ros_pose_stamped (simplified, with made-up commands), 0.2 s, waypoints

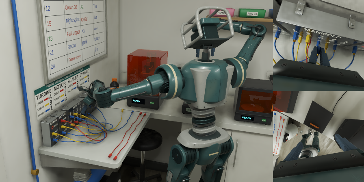R 334 -250 427, 0 0 -100, 0 -100 0, 110. L 470 547 101, 34 37 -86, 74 -67 0, 12. Base. Camera -1064 913 773, 85 -41 -33, -42 -91 2
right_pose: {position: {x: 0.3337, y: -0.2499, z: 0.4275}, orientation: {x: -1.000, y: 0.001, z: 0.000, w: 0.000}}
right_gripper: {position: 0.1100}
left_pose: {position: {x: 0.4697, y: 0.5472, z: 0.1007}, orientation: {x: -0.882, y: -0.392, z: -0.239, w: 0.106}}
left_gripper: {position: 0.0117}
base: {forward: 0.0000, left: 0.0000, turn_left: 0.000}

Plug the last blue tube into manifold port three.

right_pose: {position: {x: 0.3337, y: -0.2498, z: 0.4275}, orientation: {x: -1.000, y: 0.001, z: 0.000, w: 0.000}}
left_pose: {position: {x: 0.4731, y: 0.5526, z: 0.1007}, orientation: {x: -0.882, y: -0.393, z: -0.240, w: 0.106}}
left_gripper: {position: 0.0000}
base: {forward: 0.0001, left: 0.0001, turn_left: 0.000}
